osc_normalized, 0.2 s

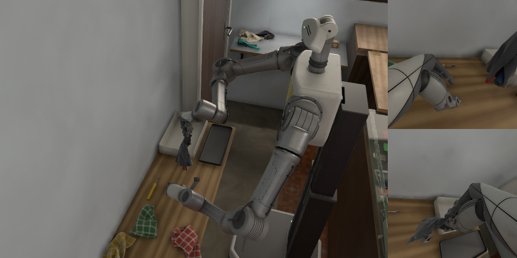R 556 48 261, 0 0 -100, 81 -58 0, 0, tips 17 41 135, 25 53 135, 6 53 136, -11 51 132. L 543 201 47, 0 -71 -71, -100 -1 0, 20, tips 14 -26 134, 17 -75 136, 7 -47 80, -11 -44 71. Base. Camera 178 1222 1371, 21 -72 -66, -96 -29 1

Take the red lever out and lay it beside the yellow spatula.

[0.008, 0.001, 0.001, -0.001, -0.006, -0.142, 1.00, 0.000, 0.001, -0.006, 0.000, 0.000, 0.000, 0.000, 0.000, 0.000, 0.000, 0.000, 0.000, 0.000, 0.000, 0.000, 0.000, 0.000, 0.000, 0.63, 0.000, 0.000, 0.000, 0.000, 0.000, 0.000, 0.000, 0.000, 0.000, 0.000, 0.000, 0.000, 0.000, 0.000, 0.000]
